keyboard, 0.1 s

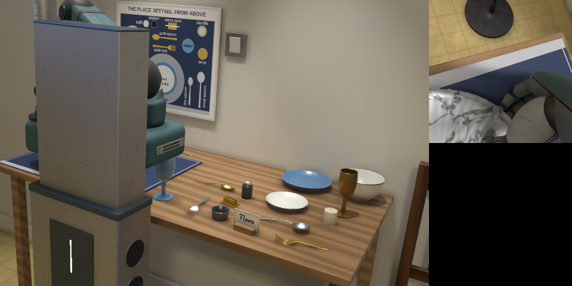R -508 552 1515, 60 80 -2, -80 60 0, 27, tips 15 27 124, 21 70 125, 4 68 124. Base. Camera 583, 2 29 96, 100 -6 0

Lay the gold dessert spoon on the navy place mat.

> r1 s1 z5
